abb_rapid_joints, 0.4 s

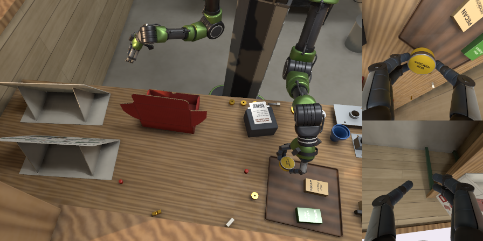R joints 39 -10 120 -49 -91 -66, 328 -564 83, 31 -50 -81, 86 51 1, 39, tips 0 -29 146, 12 28 147, -12 28 146. L joints 10 15 104 -16 -79 -141, 612 323 120, 16 -13 -98, 67 74 1, 45, tips 0 31 145, 12 -32 146, -12 -30 147. Torso joints 677. Base. Camera 1082 138 1057, -44 -25 -86, -42 91 -4
T_ROB_R: MoveAbsJ [39.5,-9.7,119.9,-48.5,-91.3,-66.2], vmax, fine, tool0;
T_ROB_R: g_MoveTo 39.3;
T_ROB_R: Set_thumb [0.0,-28.7,145.5];
T_ROB_R: Set_index [11.5,27.8,146.7];
T_ROB_R: Set_middle [-11.5,27.6,146.5];
T_ROB_L: MoveAbsJ [10.2,15.1,103.6,-15.8,-79.5,-140.7], vmax, fine, tool0;
T_ROB_L: g_MoveTo 44.8;
T_ROB_L: Set_thumb [0.0,30.9,144.7];
T_ROB_L: Set_index [11.5,-31.9,146.4];
T_ROB_L: Set_middle [-11.5,-30.3,146.5];
Set_torso [677.1];
Set_base [0.0,0.0,0.0];

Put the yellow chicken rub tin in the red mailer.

T_ROB_R: g_MoveTo 38.8;
T_ROB_R: Set_thumb [0.0,-28.6,145.5];
T_ROB_R: Set_index [11.5,28.0,146.6];
T_ROB_R: Set_middle [-11.5,27.6,146.4];
T_ROB_L: MoveAbsJ [-6.2,7.8,113.7,-25.5,-87.6,-128.0], vmax, fine, tool0;
T_ROB_L: g_MoveTo 29.9;
T_ROB_L: Set_thumb [0.0,6.4,136.9];
T_ROB_L: Set_index [11.5,-11.1,140.5];
T_ROB_L: Set_middle [-11.5,-10.7,141.7];
Set_base [0.0,-0.1,0.0];
